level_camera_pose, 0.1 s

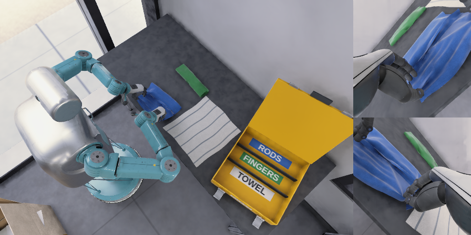R -154 1290 540, 0 100 -1, 66 0 75, 0, tips 16 47 122, 25 53 125, 4 51 123. L -278 1305 692, 0 100 0, -83 0 -56, 31, tips 15 -24 124, 21 -69 125, 4 -70 125. Base. Camera 1339, -4 92 39, 100 4 0
R462822385500600499566500575000t500500500i500500500m500500500 L430826423500600500417500444031t500500500i500500500m500500500 B500500500

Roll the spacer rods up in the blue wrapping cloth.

Rt502521490i494482492m501493497 L430827423500600500417500444030t500501500
